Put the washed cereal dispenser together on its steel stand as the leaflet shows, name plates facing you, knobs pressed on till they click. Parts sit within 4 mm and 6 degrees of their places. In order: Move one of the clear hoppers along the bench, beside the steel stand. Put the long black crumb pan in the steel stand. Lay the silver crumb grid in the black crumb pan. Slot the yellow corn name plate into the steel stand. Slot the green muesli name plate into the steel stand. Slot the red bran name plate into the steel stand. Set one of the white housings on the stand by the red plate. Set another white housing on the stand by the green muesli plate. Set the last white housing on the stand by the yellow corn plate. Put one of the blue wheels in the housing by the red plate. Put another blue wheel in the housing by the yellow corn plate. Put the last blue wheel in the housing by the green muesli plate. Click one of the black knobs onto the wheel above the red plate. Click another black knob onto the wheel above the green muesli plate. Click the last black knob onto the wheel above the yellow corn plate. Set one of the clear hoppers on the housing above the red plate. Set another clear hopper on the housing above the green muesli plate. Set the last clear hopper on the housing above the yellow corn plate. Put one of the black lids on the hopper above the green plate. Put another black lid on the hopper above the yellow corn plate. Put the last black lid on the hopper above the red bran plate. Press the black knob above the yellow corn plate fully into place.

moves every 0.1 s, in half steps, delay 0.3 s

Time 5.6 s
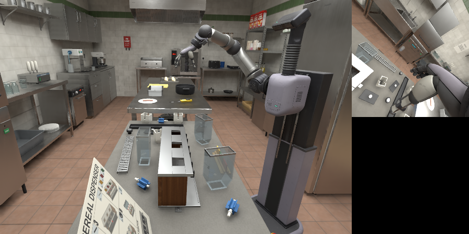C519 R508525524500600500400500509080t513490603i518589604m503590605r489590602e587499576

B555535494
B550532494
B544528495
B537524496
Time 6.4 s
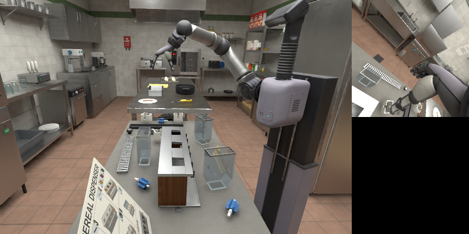C519 R480525487500600500401500513080t513490603i518589604m503590605r489590602e560499535

hold
hold
hold
hold
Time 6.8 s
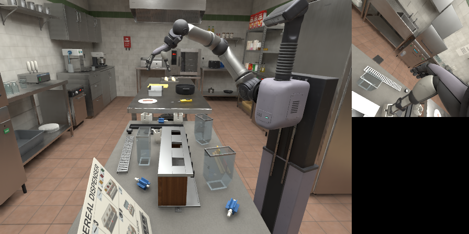C519 R477525483500600500401500513080t513490603i518589604m503590605r489590602e556499530

hold
hold
hold
R502502499
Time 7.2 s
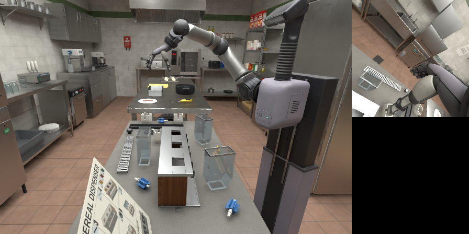C519 R478525483500600500401500513080t513490603i518589604m503590605r489590602e556499530

R501512497e500514500
R501530497e500532500
R502550499e501548502
R502564499e500558504
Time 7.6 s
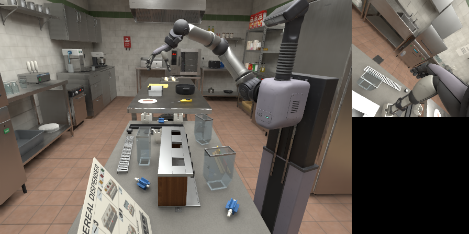C519 R478525483500600500401500513080t513490603i518589604m503590605r489590602e556499530

R503566498e500560504
R503562498e499560503
R503550498e499558498
R502532499e500544496
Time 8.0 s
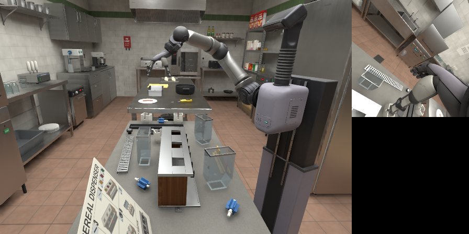C519 R478532483500600500401500513080t513490603i518589604m503590605r489590602e556505530

hold
hold
hold
hold
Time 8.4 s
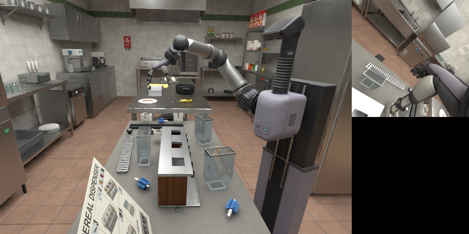C519 R478541484500600500401500513080t513490603i518589604m503590605r489590602e556514530

hold
Rr500496501
Ri501500500m501500500r500476499
Ri502500500r501450481
Rm502500500r502451459
Rr502473456
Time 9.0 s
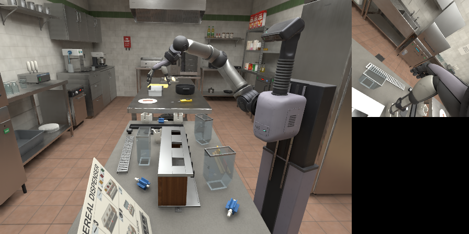C519 R478542484500600500401500513080t513490603i518589604m503590605r490589602e556515530

hold
Rr500499493
R502498496r500500498
R508502493500496500500t500505501i500495501m500495500
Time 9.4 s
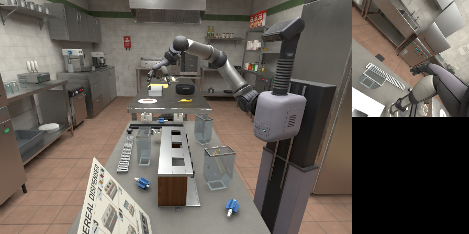C519 R478542484500600500401500513080t513490603i520589604m505590605r491534565e556515530

R521510481500484500500
R540524465500468500500t500504501m500495500
R561538446500450500500
R578550431500434500500e495538554
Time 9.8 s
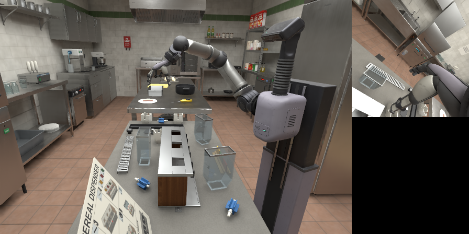C519 R478542483500600500401500513080t513491604i520587605m505588605r491534556e556515530

R594560419500422500500e487548556
R603566411500414500500e484552551
R607570406500408500500e483546538
R611570404500406500500
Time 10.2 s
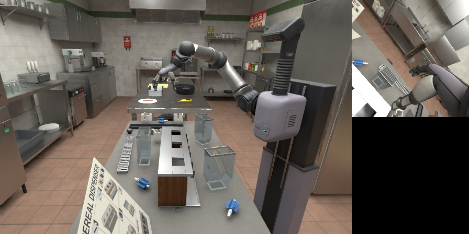C519 R487548475500600500401500486077t513494605i520584605m505584605r491534556e557517535

R610572403500406500500
R610572403499406498500
R610574403499406498500
R611572404499406498500
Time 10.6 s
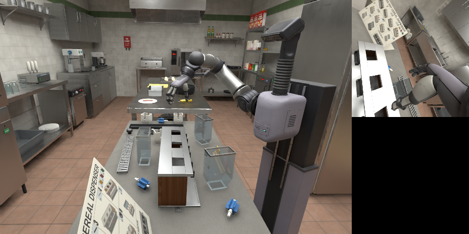C519 R501557463500600501416500446076t513495605i520584605m505584605r491534556e555524542

R611572404499406498500
R609572405499406498500
R607570406499410498500
R597566413499416498500
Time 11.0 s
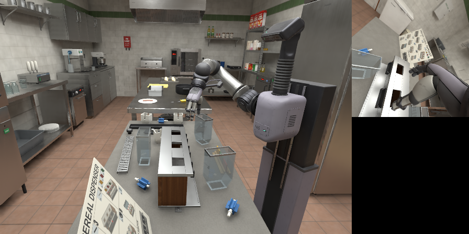C519 R520570446499600501458500409076t513495605i520584605m505584605r491534556e550527540

R584556425497430499500
R566546443497444499500
R544538460497464499500
R526538478499478498500
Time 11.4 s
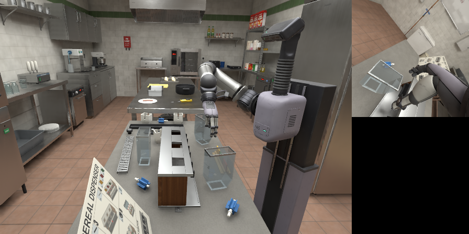C519 R536581432499600501505501400076t513495605i520584605m505584605r491534556e542530530

R513544490
R506544494
R503536498e490516494
R502522499
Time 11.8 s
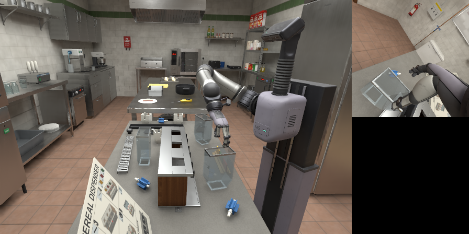C519 R543587426500600500526500403076t513495605i520584605m505584605r491534556e537533522

R502510499
hold
hold
hold
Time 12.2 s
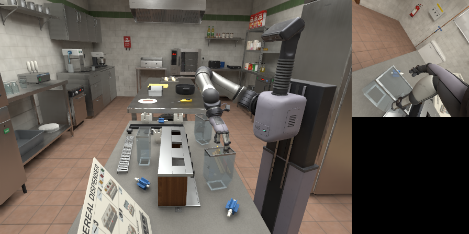C519 R543593426500600500527500404076t513495605i520584605m505584605r491534556e536535520

R502500499
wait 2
R503516501501502502500
R503530505501506502500
R505544504
R504546502
R502540499
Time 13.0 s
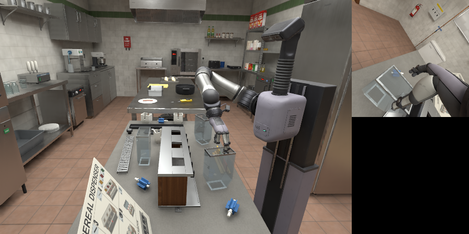C519 R543594426500600500526500404076t513495605i520584605m505584605r491534556e535535520

R502530499
hold
hold
R502502499
